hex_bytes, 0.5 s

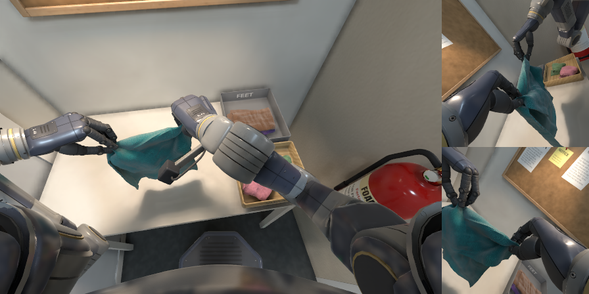R -91 351 279, -26 89 37, -50 -45 74, 3, tips 16 39 125, 21 58 126, 4 55 126, -13 49 122, -28 51 109. L -271 370 234, 36 89 27, -72 45 -53, 2, tips 18 -36 125, 22 -53 126, 4 -55 126, -13 -47 121, -28 -49 109. Base. Head 0 58. Camera 1507, 0 85 53, 100 0 0

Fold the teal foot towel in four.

800800800800800800FFF800800800800800800800800800800800800800800800800800800800800800FFF800800800800800800800800800800800800800800800800800800800800
